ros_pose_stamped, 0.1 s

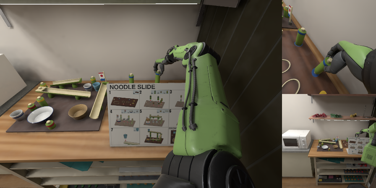R 507 -717 137, 12 -5 -99, 94 -33 13, 28, tips 15 24 124, 24 67 125, 6 67 125, -10 43 56. Base. Head -49 39. Camera 106 -65 555, 51 -58 -63, -75 -66 0
pose: {position: {x: 0.5074, y: -0.7166, z: 0.1369}, orientation: {x: 0.813, y: 0.578, z: 0.036, w: 0.055}}
gripper: {position: 0.0281}
thumb: {thumb_x: 0.0153, thumb_y: 0.0240, thumb_z: 0.1243}
index: {index_x: 0.0237, index_y: 0.0673, index_z: 0.1252}
middle: {middle_x: 0.0063, middle_y: 0.0670, middle_z: 0.1253}
ring: {ring_x: -0.0098, ring_y: 0.0426, ring_z: 0.0560}
base: {forward: 0.0000, left: 0.0000, turn_left: 0.000}
head: {pan: -0.855, tilt: 0.684}

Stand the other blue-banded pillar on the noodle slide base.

pose: {position: {x: 0.5067, y: -0.7162, z: 0.1315}, orientation: {x: 0.816, y: 0.574, z: 0.036, w: 0.055}}
gripper: {position: 0.0133}
thumb: {thumb_x: 0.0171, thumb_y: 0.0443, thumb_z: 0.1186}
index: {index_x: 0.0221, index_y: 0.0567, index_z: 0.1224}
middle: {middle_x: 0.0061, middle_y: 0.0575, middle_z: 0.1217}
ring: {ring_x: -0.0098, ring_y: 0.0423, ring_z: 0.0564}
